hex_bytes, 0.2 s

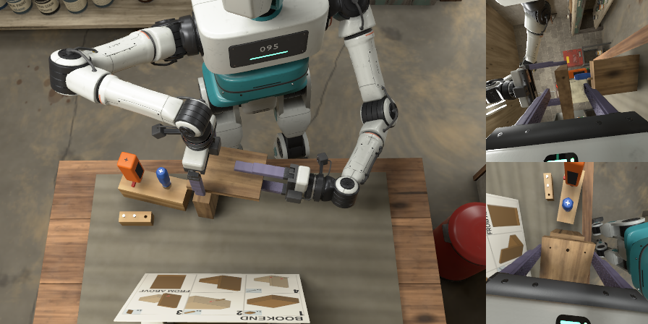R -129 1156 485, 0 100 0, 19 0 98, 120. L -45 1159 467, -98 0 20, 0 100 0, 85. Base. Camera 1401, -3 92 40, 100 3 0

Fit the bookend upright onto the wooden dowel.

80080080080080080038C8007FF8007E4800804A55800800800
